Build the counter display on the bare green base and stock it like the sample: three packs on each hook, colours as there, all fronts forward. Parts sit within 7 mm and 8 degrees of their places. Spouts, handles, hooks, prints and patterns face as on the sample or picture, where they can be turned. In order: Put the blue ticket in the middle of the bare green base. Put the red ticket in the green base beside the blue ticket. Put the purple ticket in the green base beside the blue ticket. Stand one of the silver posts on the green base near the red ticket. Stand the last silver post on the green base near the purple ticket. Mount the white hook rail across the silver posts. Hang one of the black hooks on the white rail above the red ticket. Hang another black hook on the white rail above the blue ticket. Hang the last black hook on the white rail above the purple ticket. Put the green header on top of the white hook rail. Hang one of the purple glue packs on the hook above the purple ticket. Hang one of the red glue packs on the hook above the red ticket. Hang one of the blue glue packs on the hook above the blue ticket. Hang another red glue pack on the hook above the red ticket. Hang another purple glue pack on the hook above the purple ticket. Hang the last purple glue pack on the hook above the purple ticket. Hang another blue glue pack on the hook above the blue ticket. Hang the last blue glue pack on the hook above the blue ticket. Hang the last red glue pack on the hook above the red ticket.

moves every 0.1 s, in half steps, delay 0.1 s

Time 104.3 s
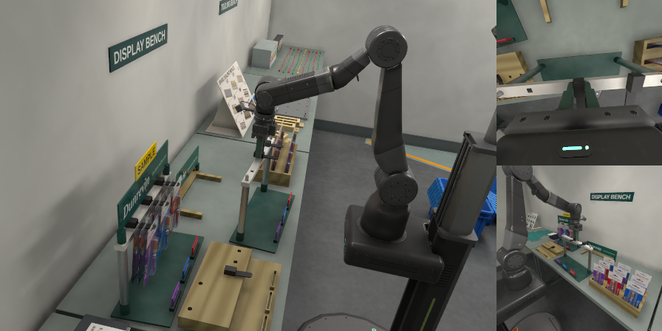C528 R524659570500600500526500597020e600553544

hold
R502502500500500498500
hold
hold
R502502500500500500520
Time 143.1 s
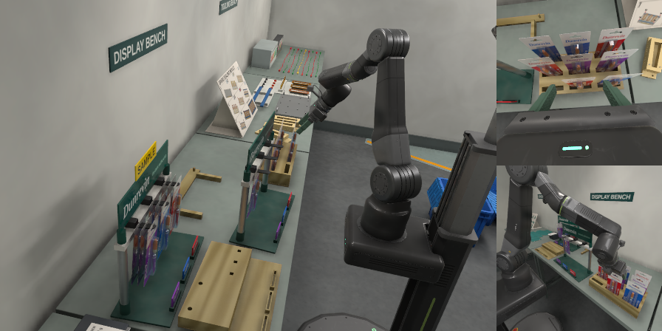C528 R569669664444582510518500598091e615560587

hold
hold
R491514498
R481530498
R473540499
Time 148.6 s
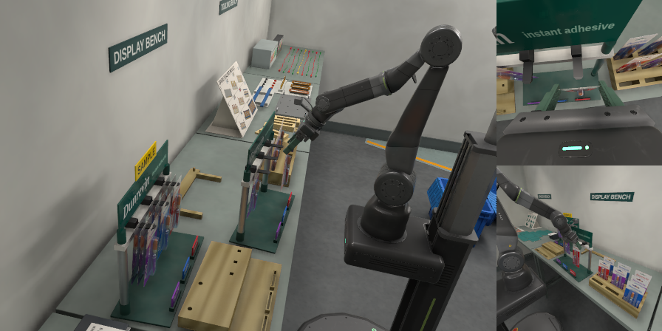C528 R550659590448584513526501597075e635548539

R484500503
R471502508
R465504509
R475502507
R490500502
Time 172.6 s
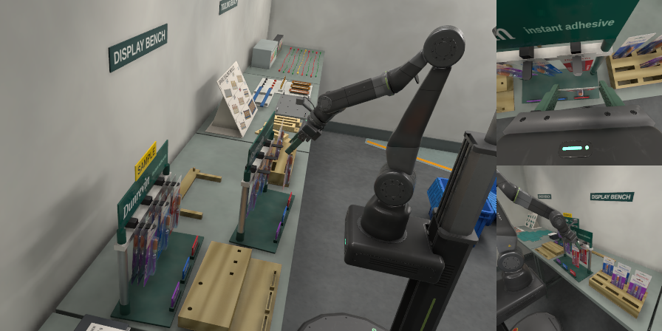C528 R551658590449585514525500597076e637548539

R498498500
hold
hold
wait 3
R498500500
hold
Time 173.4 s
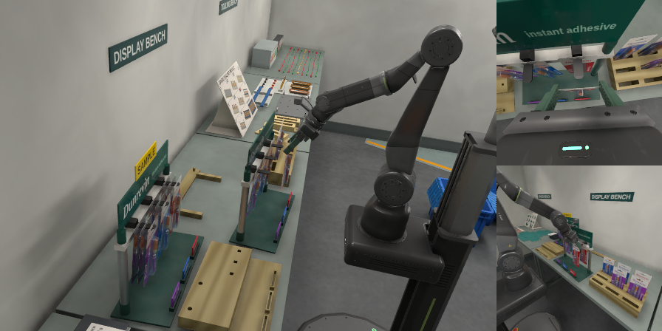C528 R550658590449585513525500597076e636548539

R500500502
hold
R500500500
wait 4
R494500499
R486502501
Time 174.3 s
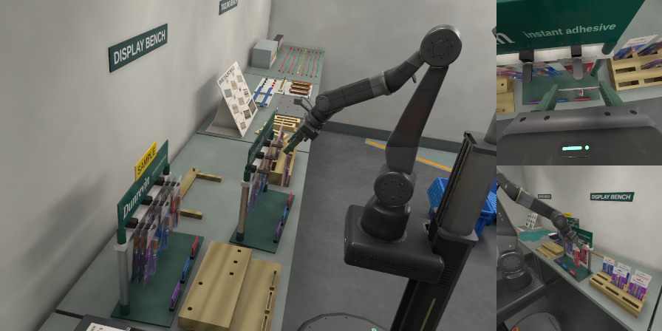C528 R550659590449585513525500597076e635548540

R473502506
R465502509
R475502505
R490502502
R500500500500500502500
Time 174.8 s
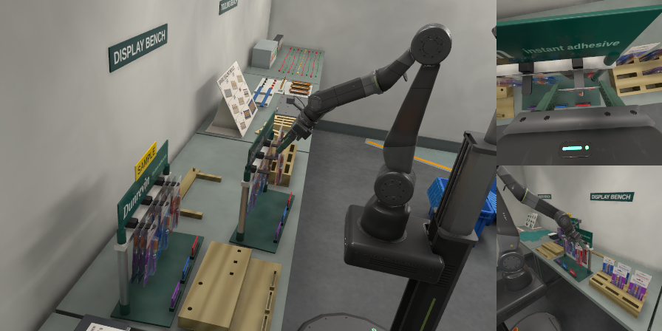C528 R543659592449585513525500597076e629548542

hold
hold
R486502503
R473504506500500500515
R478504505
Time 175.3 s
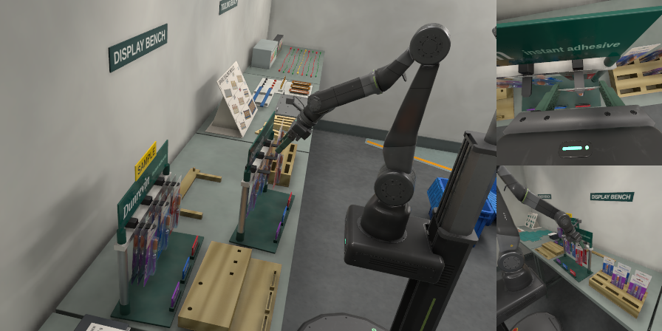C528 R542659592448584514525500597076e628548543

R492500502
hold
hold
hold
hold
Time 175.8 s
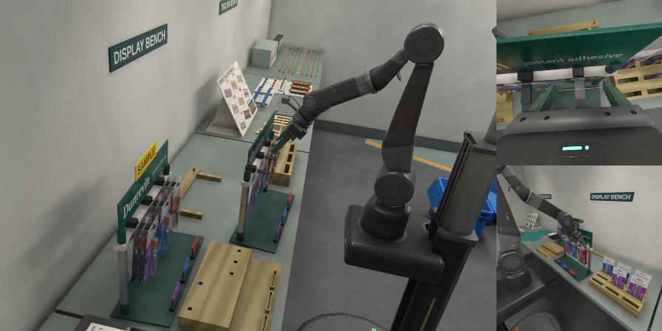C528 R539660593448584513525500597091e625548544

hold
R512484498
R522468495
R530454496
R534450505
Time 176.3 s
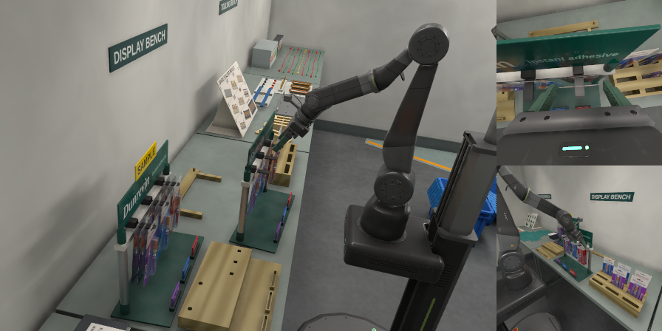C528 R541657592448584513525500597091e630548542

R538460533500498500500
R536474564
R530492586500498502500
R524504595502498502500
R521510600502498502500
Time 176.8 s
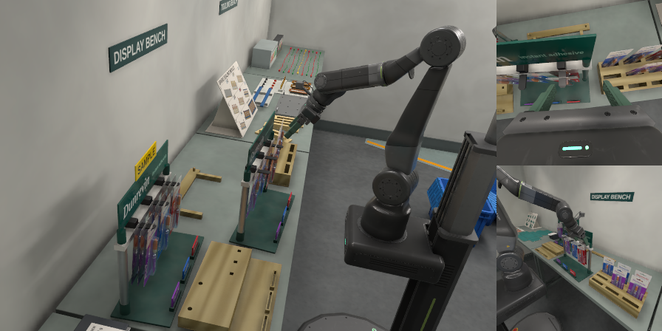C528 R551648604447584513524500597091e635548539

R519514598500496500500
R519518598
R516522597502498502500
R514524595
R512524596500498502500
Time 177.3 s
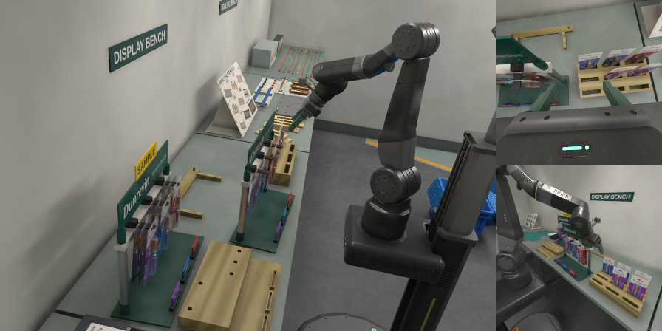C528 R556652631446583512521500598091e622550556

R510526596
R508532594502498502500
R500538588502498502500
R494542579
R488542558500498502500
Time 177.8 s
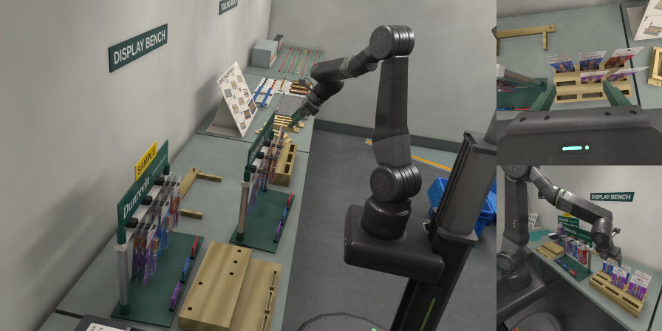C528 R558661657444582511519500598091e613557579

R484536532
R488522513
hold
hold
hold
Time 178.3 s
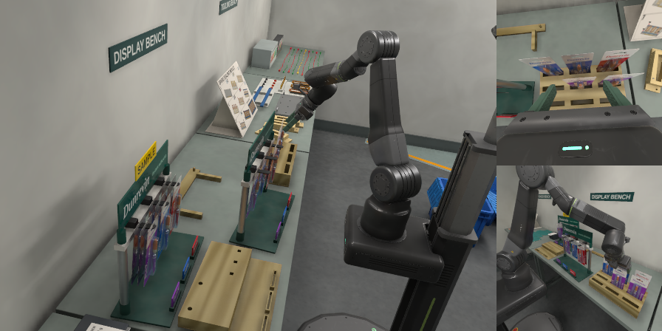C528 R555669666443582510518500598091e609563589

R500500498
hold
hold
R502498498
R503498495
R503496495
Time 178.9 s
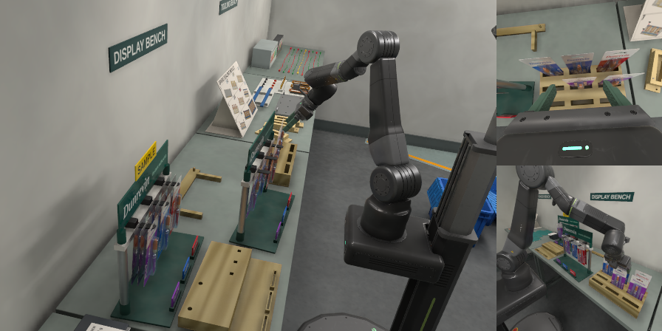C528 R555669666443582510518500598091e609563589

hold
hold
hold
R492514500
R480530502
R472540504
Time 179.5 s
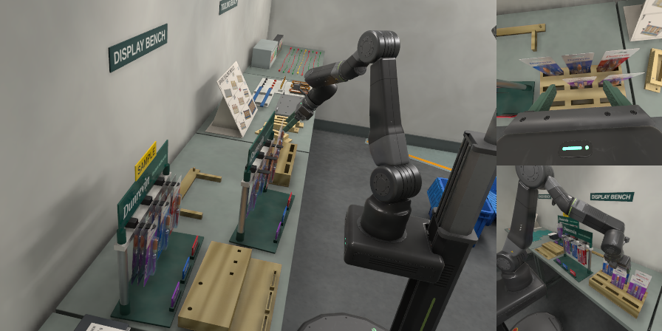C528 R554670666443582510518500598091e608563590

R472538502
R482526500
hold
hold
R502498498502500500497
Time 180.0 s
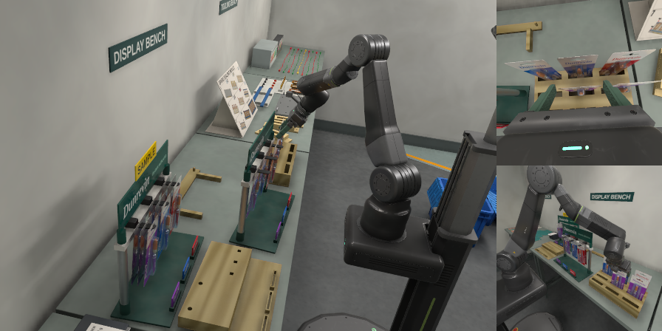C528 R549678667444582510518500598091e604567594

R502500498500500500496
R500498498500500500500
hold
R502498498500500500497
hold
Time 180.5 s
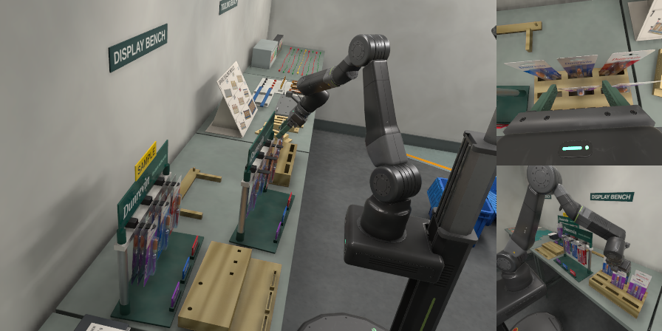C528 R549678667444582510518500598087e604567594

R502498498500500500497
hold
R502498498500500500497
hold
R502498498502500500497
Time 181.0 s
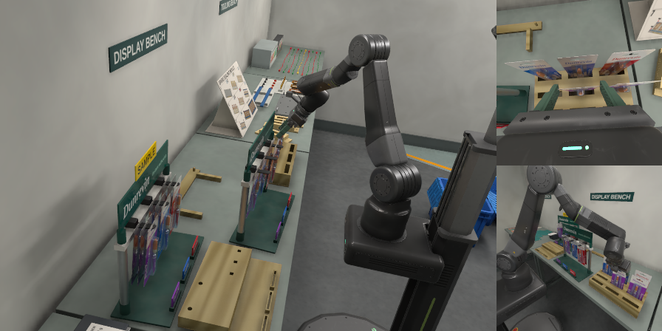C528 R549678667444582510518500598079e604567594

hold
R500498498500500500500
hold
hold
R502478498
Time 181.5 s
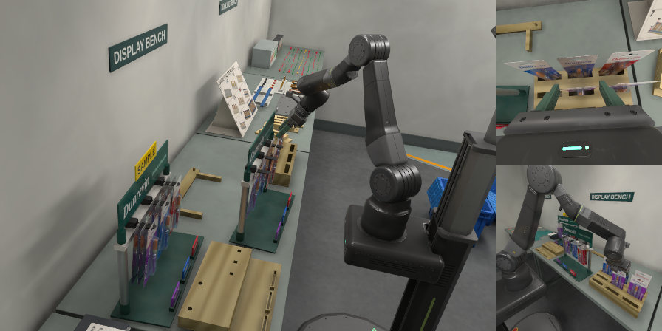C528 R549678667444582510518500598077e604567594

R502456498
R502436498
R501426496
R503420493
R503418487
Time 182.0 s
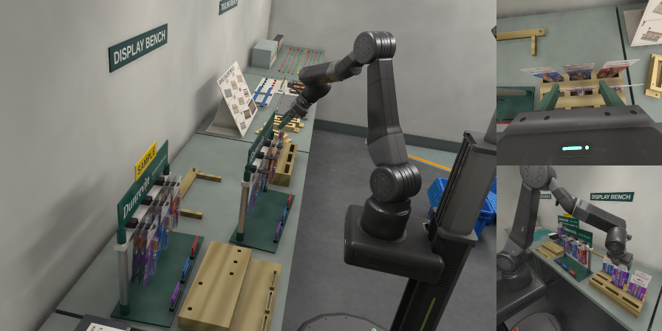C528 R549666667444582510518500598077e607563588

R511428463
R519444435500502500500
R526468411
R530490398500502498500
R524504393
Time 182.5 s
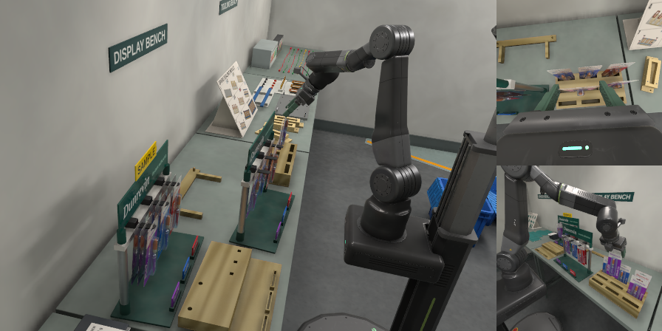C528 R553649654444582511519500598077e614554572

R515508388
R509508388500502498500
R507508388
R503508389
R499508390498502498500
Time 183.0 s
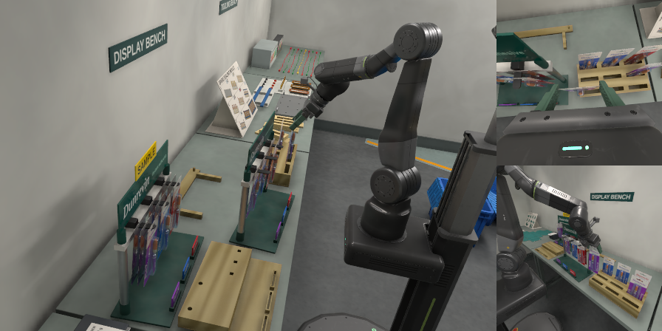C528 R557651625445583512521499598077e625549551

R497508390
R495508389
R493508389500500498500
R493508389500502498500
R491508391
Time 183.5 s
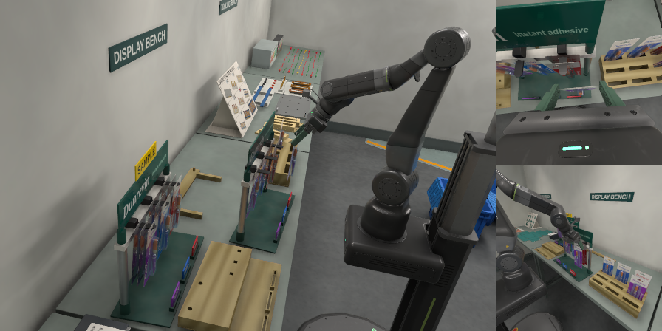C528 R556654595447584513522500597077e640548536

R488508392
R483508391498502500500
R479508390498502498500
R473508393498502498500
R466510395
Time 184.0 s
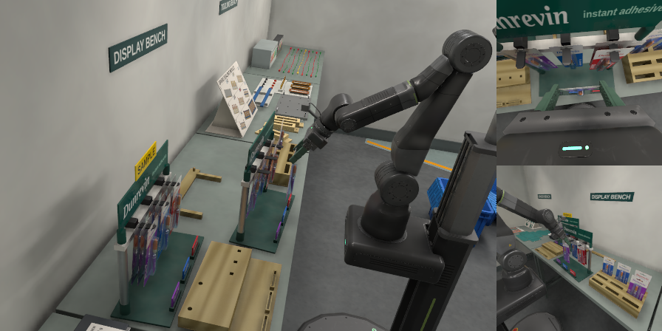C528 R552656566448584514524499597077e652550540

R456510399498502500500
R448510409498502498500
R445510434
R449508462
R466504485
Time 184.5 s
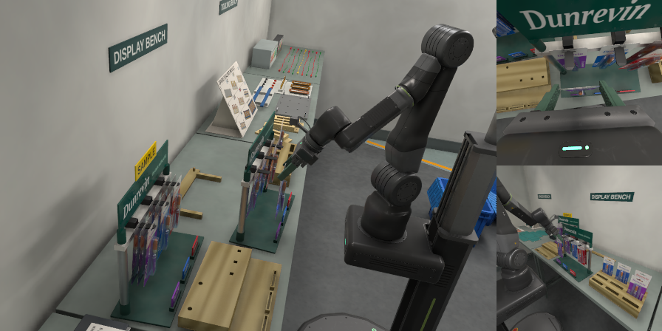C528 R541658541449585514525500597077e638548542

hold
R498498502
hold
hold
hold
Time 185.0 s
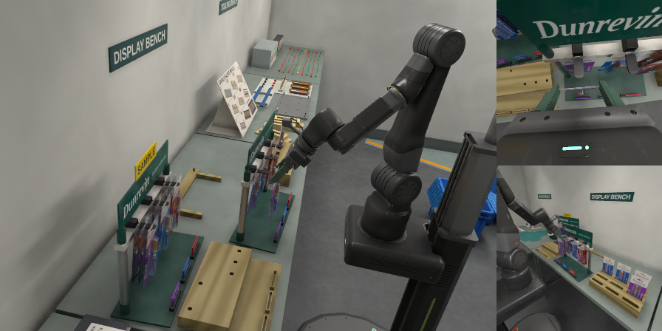C528 R537659539449585513525500597077e633548541

hold
hold
R499502504
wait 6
R492500502500502502500
R484498503
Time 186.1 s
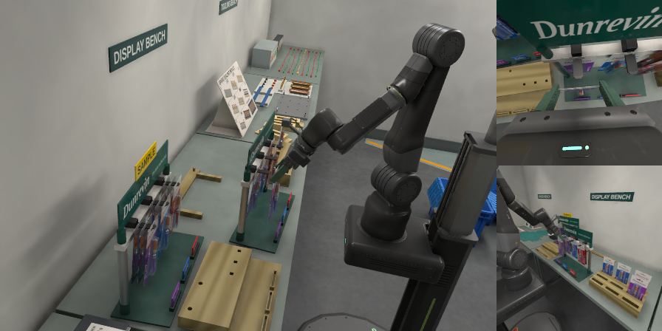C528 R536659539449585513525500597077e633548540

R471500508
R466502511
R475502507
hold
hold
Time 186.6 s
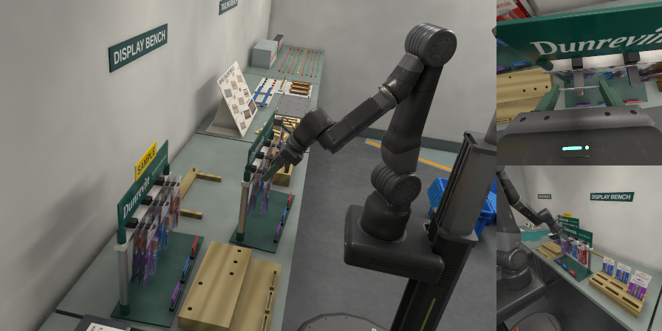C528 R530659541448585514526500596077e627548539

hold
hold
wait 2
R485502505
R473504508500500500514
R479504506
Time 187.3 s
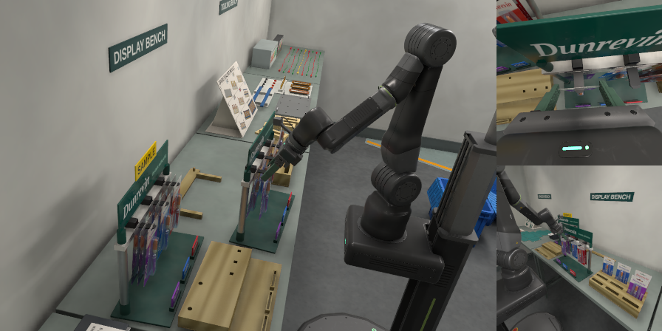C528 R529659542448584514526500596077e626548538

R492502502
hold
hold
hold
hold
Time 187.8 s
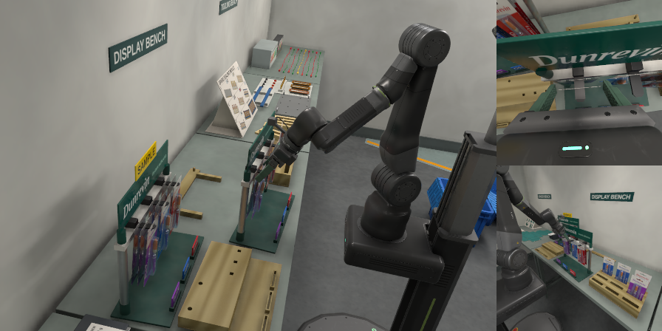C528 R526660542448584514526500596091e623548538

hold
R512482498
R522466495
R531456502
R535454513
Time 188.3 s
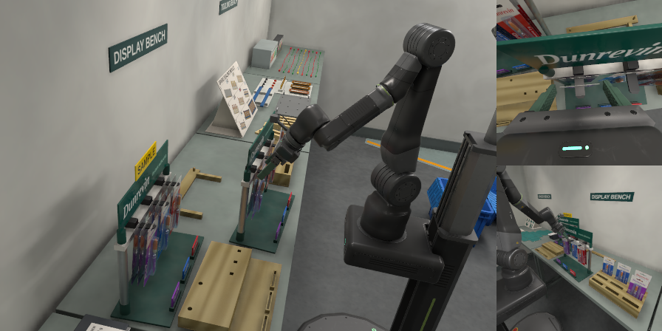C528 R528656542448584514526500596091e628548539

R538462543
R536476576500498500500
R534488595
R532494602
R528498604502500502500
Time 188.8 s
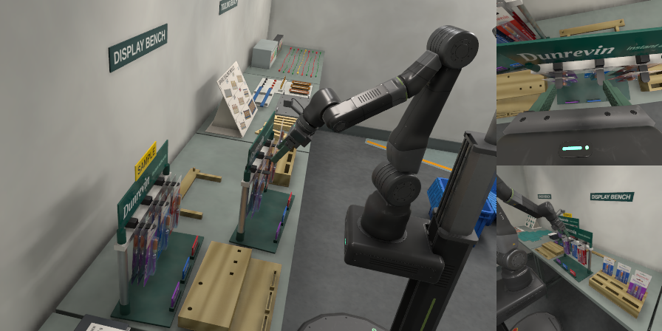C528 R538648556448584513525501597091e645549542

R524502605502498502500
R525504607
R525508607
R523508608502500500500
R521508608
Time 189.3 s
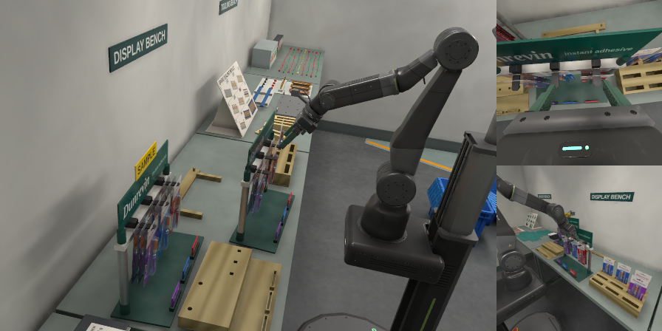C528 R545649583447584512524501597091e643548537

R523510608502500500500
R523512608
R523512608500498500500
R520512606
R520512606502500502500
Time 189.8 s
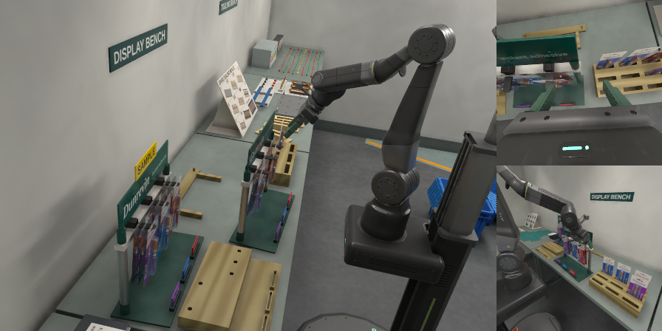C528 R551651612446583512522501598091e628548545

R520512604502500502500
R522512604
R520512604502498500500
R519514602
R519514602
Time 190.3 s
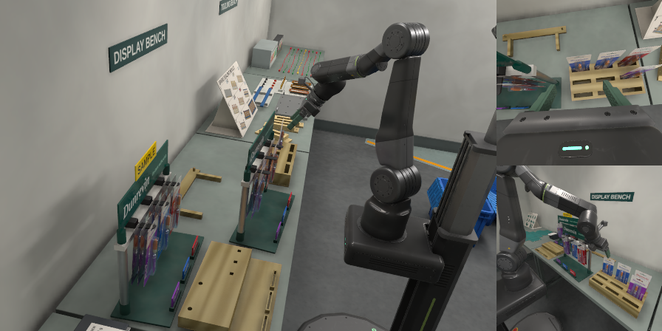C528 R556655641445583512521500598091e618552564

R517514603500500502500
R515516601
R515520601
R513522600502498500500
R508526598
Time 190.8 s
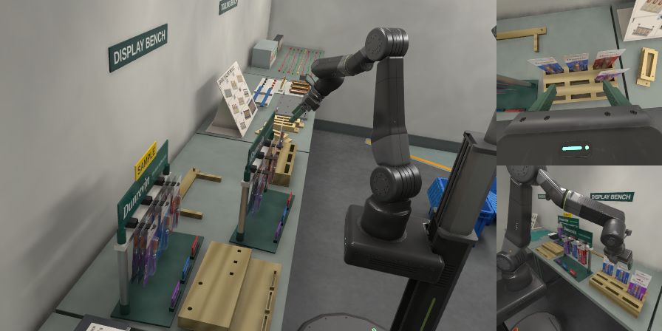C528 R561659669444582511520500598091e613560586

R503530593
R496532570500500502500
R491530545
R492518520
R495506505
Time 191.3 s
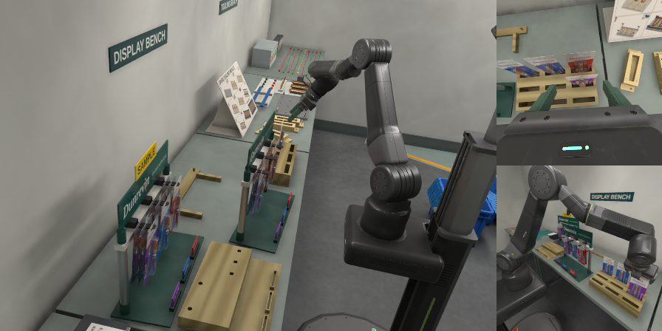C528 R561668691444582510519501598091e609573605

hold
hold
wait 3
R501496496
hold
R501498496
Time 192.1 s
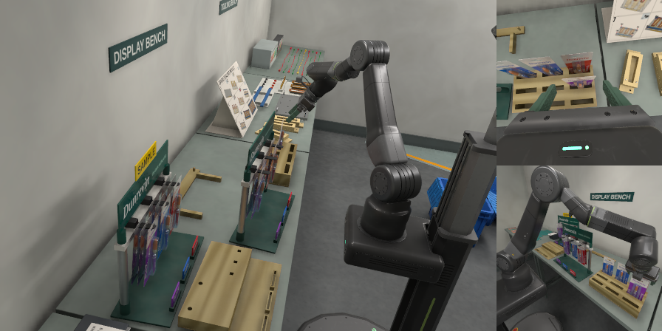C528 R560669692444582511519500598091e609573606

hold
hold
R492512500502498500500
R480528500
R472540502
R472540504
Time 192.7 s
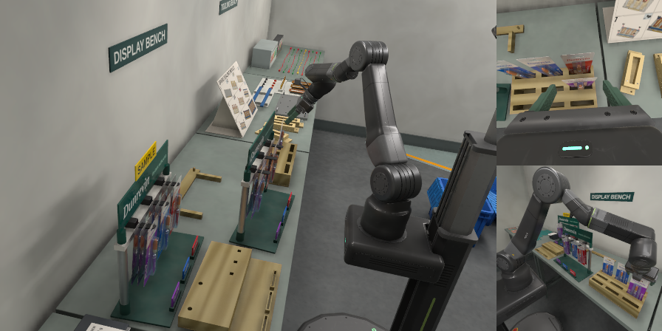C528 R558672692444582511518499598091e607575607

R482526502
R493510497
R500500498
hold
hold
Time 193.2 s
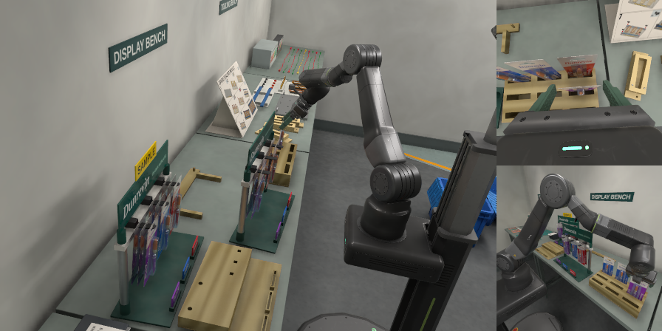C528 R554678693444582511518500598091e604578610

R502498498500500500497
R502498498500500500496
hold
hold
R502498498500500500497
hold
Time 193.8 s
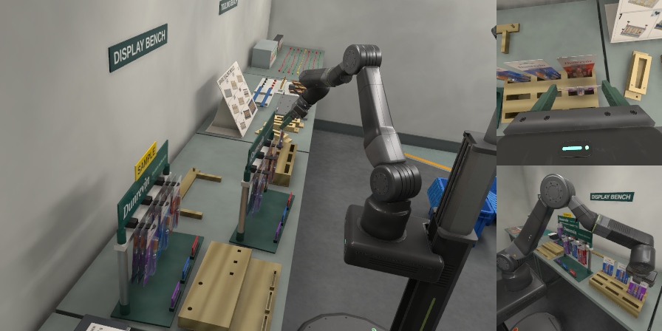C528 R554678693444582511518500598087e604578610

R502498498500500502497
hold
R502498498500500500497
hold
hold
